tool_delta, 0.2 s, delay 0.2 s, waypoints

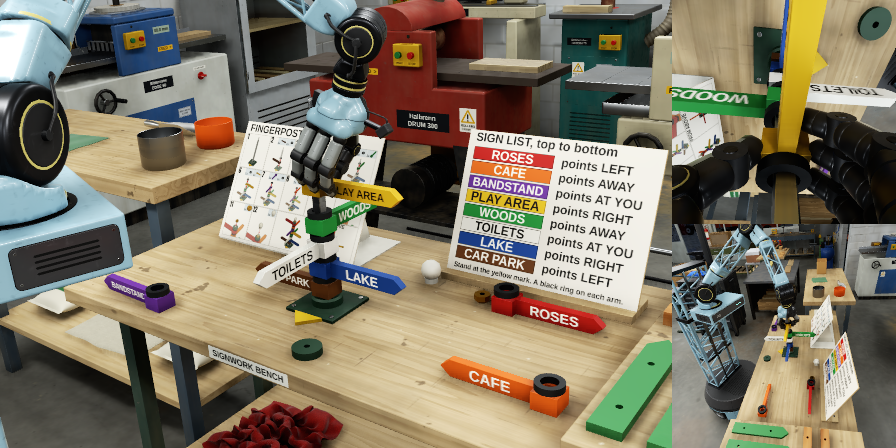R -50 439 1404, -29 94 17, -58 -3 -81, 37, tips 0 -30 175, 30 19 176, 0 31 179, -30 30 178. Base. Camera 711, -3 36 93, 100 7 0

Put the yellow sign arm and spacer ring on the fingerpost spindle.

R510500528502500500486t500527490i500493497m500480494r500480493 B500500500
